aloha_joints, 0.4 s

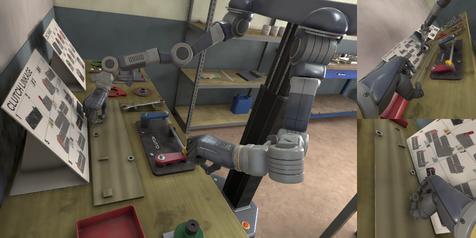R joints -3 64 32 12 10 -56 -73, 701 -112 4, 3 4 -100, 63 78 5, 19, tips 16 23 106, 17 70 108, 7 44 74, -10 40 66, -22 39 60. L joints 59 30 -25 81 78 -97 -74, 477 310 128, 26 -39 -88, -50 73 -47, 17, tips 17 -24 106, 17 -69 108, 6 -43 74, -10 -40 66, -22 -39 60. Torso joints 659. Base. Camera 741 694 527, -38 -77 -51, -92 36 15
[1.038, 0.515, -0.433, 1.410, 1.365, -1.688, -1.288, 0.18, 0.017, -0.024, 0.106, 0.017, -0.069, 0.108, 0.006, -0.043, 0.074, -0.010, -0.040, 0.066, -0.022, -0.039, 0.060, -0.044, 1.113, 0.563, 0.207, 0.170, -0.971, -1.269, 0.20, 0.016, 0.023, 0.106, 0.017, 0.070, 0.108, 0.007, 0.044, 0.074, -0.010, 0.040, 0.066, -0.022, 0.039, 0.060, 0.659, 0.000, 0.000, 0.000]

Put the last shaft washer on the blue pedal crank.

[1.038, 0.515, -0.433, 1.410, 1.365, -1.688, -1.288, 0.18, 0.016, -0.024, 0.107, 0.017, -0.069, 0.108, 0.006, -0.043, 0.074, -0.010, -0.040, 0.066, -0.021, -0.040, 0.059, -0.045, 1.112, 0.562, 0.208, 0.170, -0.971, -1.269, 0.11, 0.017, 0.028, 0.106, 0.018, 0.064, 0.108, 0.007, 0.044, 0.074, -0.010, 0.040, 0.066, -0.021, 0.039, 0.060, 0.659, 0.000, 0.000, 0.000]
